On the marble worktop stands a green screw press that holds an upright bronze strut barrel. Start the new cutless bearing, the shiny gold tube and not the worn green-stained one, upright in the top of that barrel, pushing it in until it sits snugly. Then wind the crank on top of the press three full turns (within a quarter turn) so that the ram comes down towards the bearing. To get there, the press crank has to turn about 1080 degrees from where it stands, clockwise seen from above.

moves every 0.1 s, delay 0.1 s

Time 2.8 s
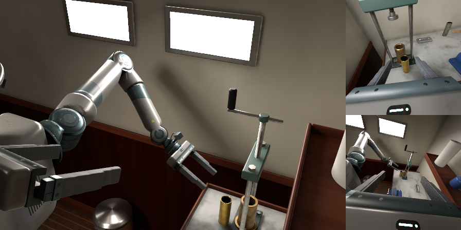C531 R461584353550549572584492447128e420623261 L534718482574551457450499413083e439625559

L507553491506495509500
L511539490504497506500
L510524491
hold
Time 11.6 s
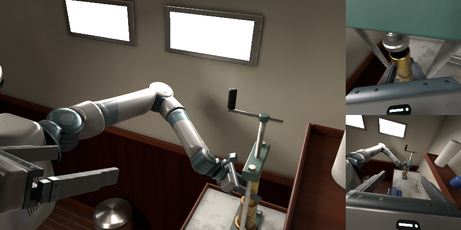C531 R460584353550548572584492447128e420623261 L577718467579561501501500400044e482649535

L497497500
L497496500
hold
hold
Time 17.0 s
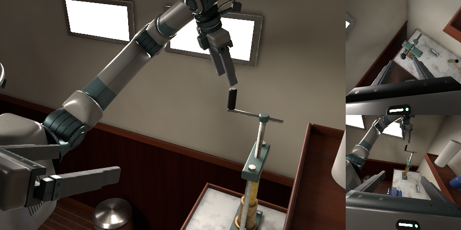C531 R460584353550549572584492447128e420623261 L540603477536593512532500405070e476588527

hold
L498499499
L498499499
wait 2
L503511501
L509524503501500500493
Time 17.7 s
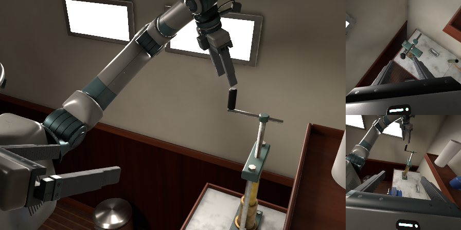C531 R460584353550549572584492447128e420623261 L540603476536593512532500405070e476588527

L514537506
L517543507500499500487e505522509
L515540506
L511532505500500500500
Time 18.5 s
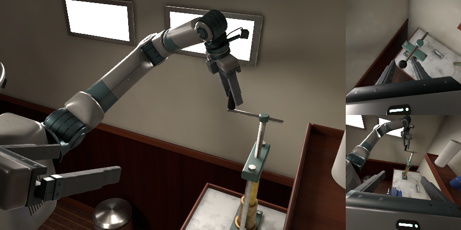C531 R460584354550549572584492447128e420623261 L548622479535593513532501405056e478598531

L498499500500500500460
L498499500500500500460
L499499498499500500474
L499499498500500500500
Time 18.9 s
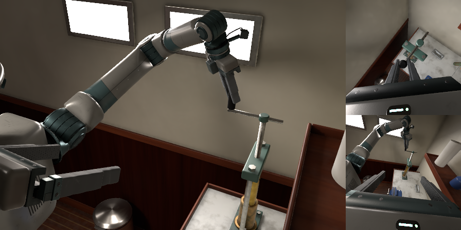C531 R460584354550549572584492447128e420623261 L547622480535593513533500405026e478598532

hold
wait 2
L507499513500499500500
L517499527501498499500
L534499539501497498500
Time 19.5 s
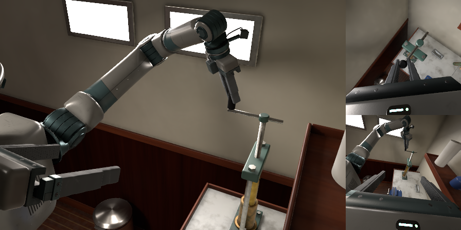C531 R460584353550549572584492447128e420623261 L548622480535593512532500405026e478599532

L547499541501496498500e505499495
L559499533501497497500e511491485
L566499521502498496500e518485475
L568499505e525483465
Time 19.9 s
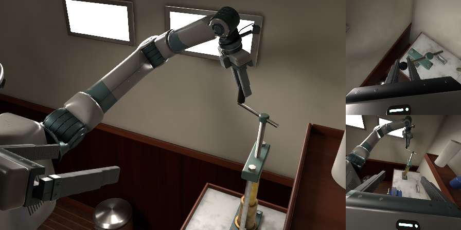C531 R460584354550549572584491447128e420623262 L564623494536592513534500406026e481598529

L568499490502500496500e530482456
L564499473502502496500e532482449
L558499458501503496500e533485444
L547499445502503496500e532487442
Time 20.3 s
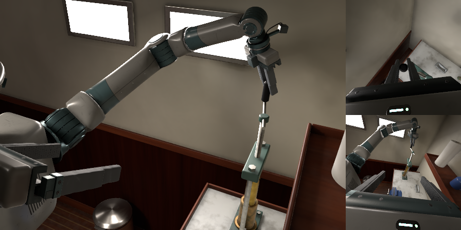C531 R461584354550549572584491447128e420623261 L587623493539591513533500406026e491592514

L536499433501504497500e529490442
L520499427501505498500e523492448
R496499499 L505499427501504499500e517493456
L489499430501504499500e510493468
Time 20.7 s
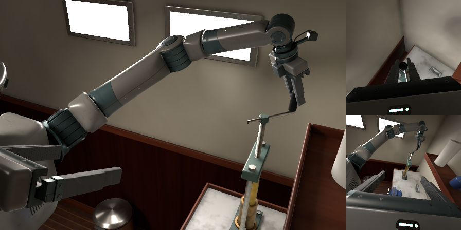C531 R461584353550549572584492447128e419623261 L600623475542590512528500404026e498590500

L475499434500504500500e505492478
L461499440500504501500e500491489
R497499500 L450499446500503502500e497491496
L440499457500503503500e493491506
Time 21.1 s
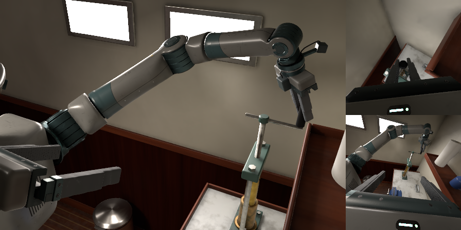C531 R461584354550549572584492447128e420623261 L594624449542590509521500402026e499586493

R497499498 L434499469500502503500e490492513
L429499483500501503500e487494521
L428499498500499503500e484498528
L430499513500498504500e482502533
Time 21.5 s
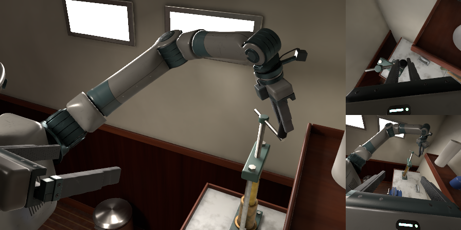C531 R461584353550549572584492447128e420623261 L575624440541591508518500402026e495584499

L434499528500496504500e480506538
L443499542500495503500e478512543
L452499554500493503500e477517545
L466499564500492502500e478522543
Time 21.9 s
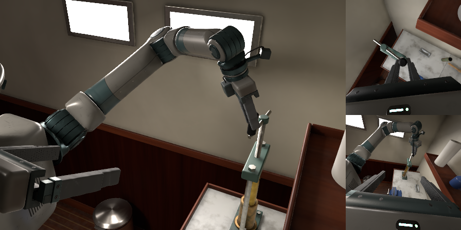C531 R460584353550548572584492447128e420623261 L551624448538592508521500402026e486588517

L479499569500492502500e480526540
L496499572500491501500e483527534
L510499571500491500500e487526527
R500500500 L525499566501492499500e492521518
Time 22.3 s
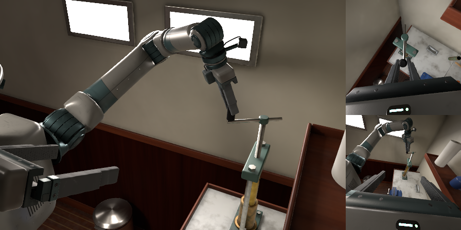C531 R460584353550548572584491447128e420623261 L544624467536593510527500404026e480596528

L537499560501493498500e497515510
L548500549501495498500e503505500
L557500539501496497500
L564500525502497496500
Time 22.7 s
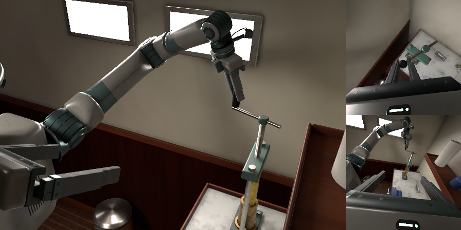C531 R460584354550549572584492447128e420623261 L557624490536593513534500406026e478601533

L567500511502499496500
L568499495502500496500
L567499481502501496500e531480451
L560499465502502496500e531480446
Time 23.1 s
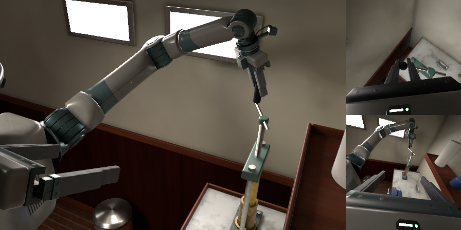C531 R460584354550549572584491447128e420623261 L580625495538592514534500406026e487596521

L551499453502503496500
R498499497 L536499447501503497500
R497499497 L522499448501503498500
R497499499 L509499464
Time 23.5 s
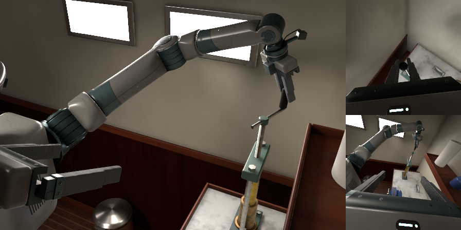C531 R461584354550549572584492447128e420623261 L596625484541590513530500405026e495592508

hold
L497498494
R497499502
hold
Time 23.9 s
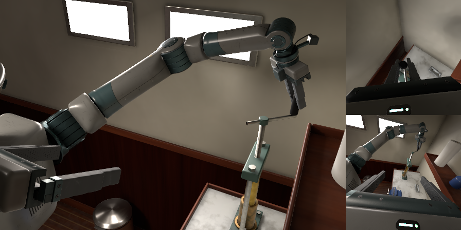C531 R461584354550549572584492447128e420623261 L600625475541590513529500404026e498591501

L496498497
L498498488501501499500
R497499498 L501499473501502499500
L499499455501503499500
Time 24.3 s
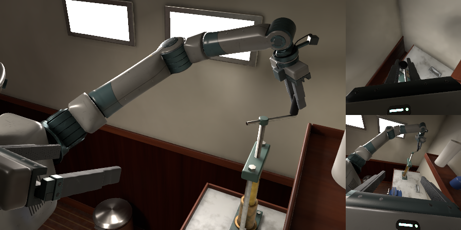C531 R461584354550549572584492447128e420623261 L600625475541590513529500404026e498591501

L492499440500503500500e509492470
R498500497 L480499434500504501500e505490476
L467499435500504501500e500489485
L454499444500504501500e497490496
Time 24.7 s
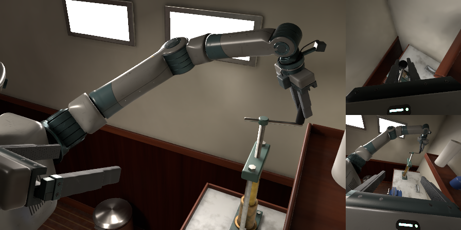C531 R461584353550549572584492447128e420623261 L598625456542590510524500403026e500588494

L444499455500503502500e494491503
L436499467500502503500e491492510
L431499479500501503500e488494517
L429499493500500503500e486497524
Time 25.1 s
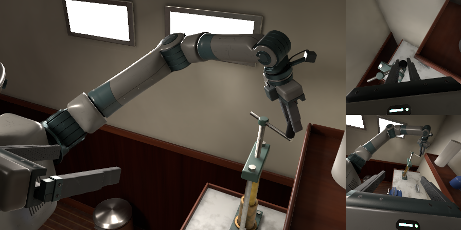C531 R461584353550549572584492447128e420623261 L583626442542591508520500402026e497586496

L429499507500498503500e484500530
L434499522500497504500e481504536
L439499535500496504500e479509540
L449499548500494503500e478515543
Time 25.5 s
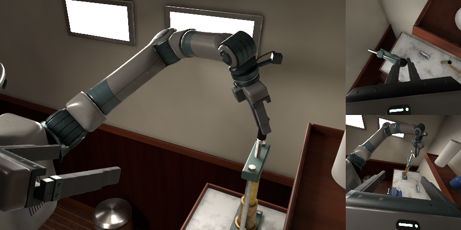C531 R460584353550548572584492447128e420623261 L558626443539592507519500402026e489587511

L461499560500493502500e478521544
L474499568500492501500e479524541
L488499571500491501500e480526537
L504499571500491500500e484526530
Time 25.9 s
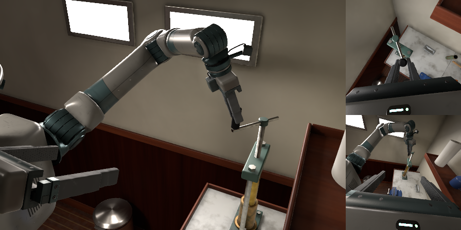C531 R460584353550548572584492447128e420623261 L545626458537593509524500403026e483593524

L518499568500491500500e489523522
L531500562501492499500e494518514
L541500554501494498500e499511506
L550500544501495497500
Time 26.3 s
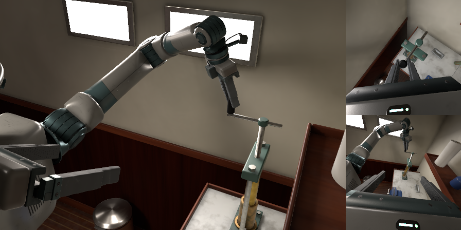C531 R460584354550549572584492447128e420623261 L550626484535593512533500405026e477602534

L558500533
L564500520502498497500
L568500506502500496500
L567499490502501496500e529480458
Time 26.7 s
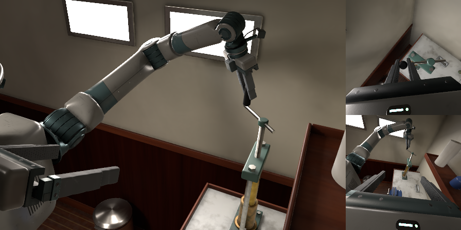C531 R460584354550549572584491447128e420623261 L567627495536592514535500406026e481601530

L565499476502501495500e531480451
L557499462502503496500e532481446
L548499449501503496500e532485443
R498499497 L536499438501504497500e529488444
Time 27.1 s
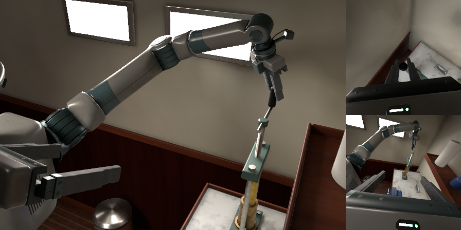C531 R461584354550549572584491447128e420623261 L590627491539591514533500406026e491595516

R497499497 L524499429501504498500e524492447
L508499427501505499500e519492455
L493499427501505499500e513492464
L479499433500504500500e506492476
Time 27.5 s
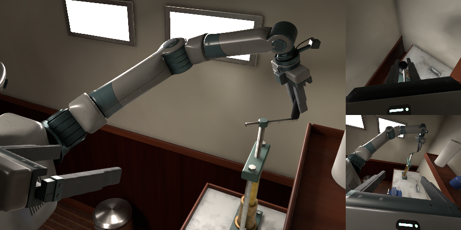C531 R461584353550549572584492447128e420623261 L601627470542590512527500404026e499591499

L465499438500504501500e502491485
L453499446500503502500e498491494
L443499454500503502500e494491503
L436499466500502503500e491492510
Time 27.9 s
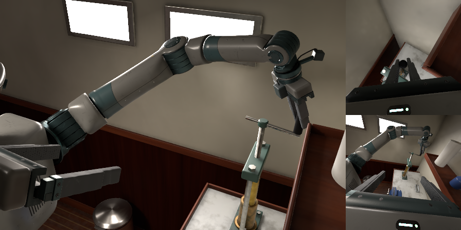C531 R461584354550549572584492447128e420623261 L592627448542590509522500402026e500588495

L431499479e488494518
L429499494500500504500e486497524
L430499508500499504500e483501530
L434499523500497504500e481505536
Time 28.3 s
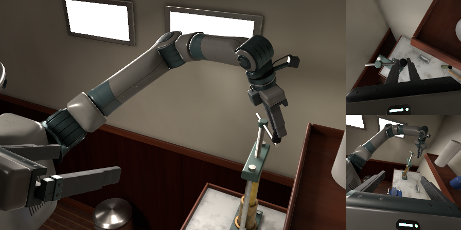C531 R461584354550549572584492447128e420623261 L571628439541591508519500402026e495586502

L440499537500496503500e479510540
L450499550500494503500e478515543
L461499562500492502500e477521544
L476499570500491502500e478525541
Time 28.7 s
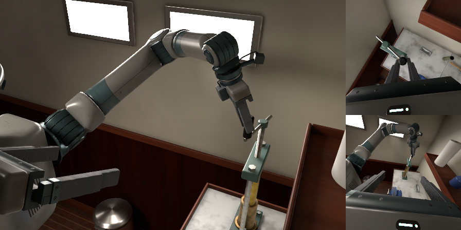C531 R460584352550548572584492447128e420623261 L550628448538592508520500402026e487590516

L491499573500491501500e480527537
L504500566500492500500
L515500555500493500500
L516500539500494500500
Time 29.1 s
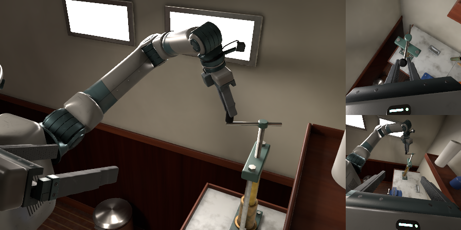C531 R460584354550548572584491447128e420623262 L545628473536593511529500404026e478601532

L511500522
hold
L502500503
hold
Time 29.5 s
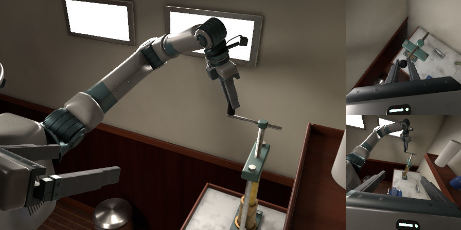C531 R460584353550548572584492447128e420623261 L548628480535593512532500405026e478603534

hold
L501500502501498499540
L501500502501498499540
L501500501501499499537
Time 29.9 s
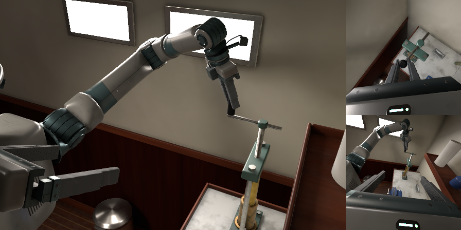C531 R460584353550548572584492447128e420623261 L548628481535593512532500405049e478603534

hold
L498497499500500500500
hold
L497496499500500500510
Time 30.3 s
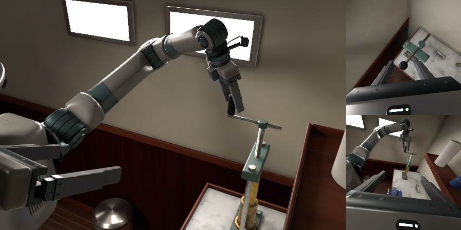C531 R461584354550549572584492447128e420623261 L549629481536593513533501406070e478603533

L495490498
L491480497
L486467495
L481456493e497474489
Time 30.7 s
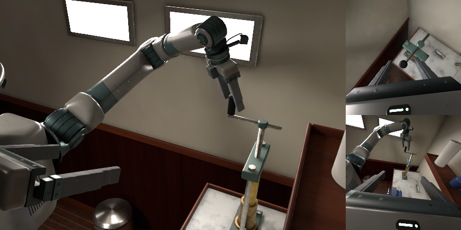C531 R460584354550549572584492447128e420623261 L548626481535593513533501406080e478601533

L478448492e496469487
L477446492e494466486
L480453494e493468487
L485463495e491472490
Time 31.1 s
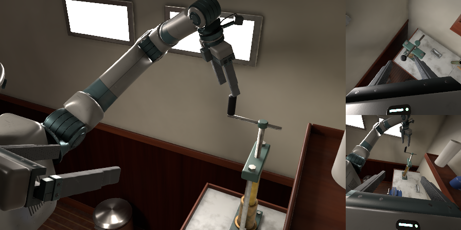C531 R460584353550549572584492447128e420623261 L541608478536593513533500406080e476590528

L490478497e493481493
L495489499
hold
hold
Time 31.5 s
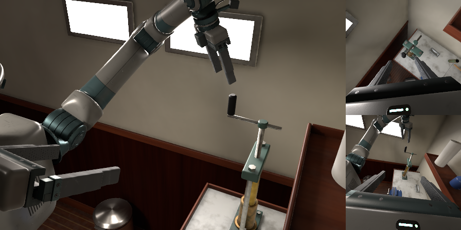C531 R460584353550549572584492447128e420623261 L538601477535593513533501406080e474585527

hold
hold
hold
hold
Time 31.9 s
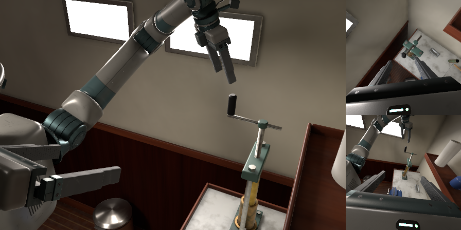C531 R460584354550549572584492447128e420623261 L538601477535593513533501406080e474585527

hold
L498499500
hold
hold
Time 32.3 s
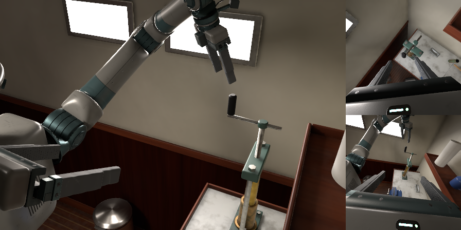C531 R460584354550549572584492447128e420623261 L538600477535593513533501406080e474585527

done
